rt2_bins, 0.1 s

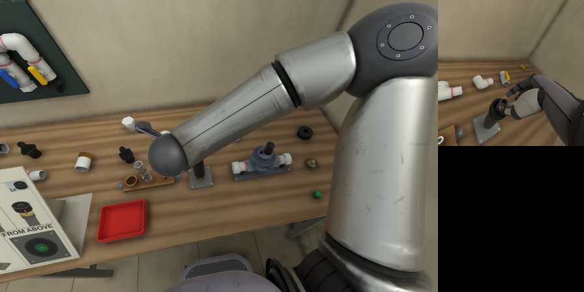R 418 5 205, 33 22 -92, 57 -82 1, 9, tips 13 24 104, 13 55 105, 6 37 62, -8 34 55. Base. Head -9 55. Camera 121 -12 623, 56 -9 -82, -16 -99 0

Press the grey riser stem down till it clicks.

0 128 128 129 122 136 133 236 128 128 128 128 128 128 128 128 128 128 128 128 128 128 128 128 128
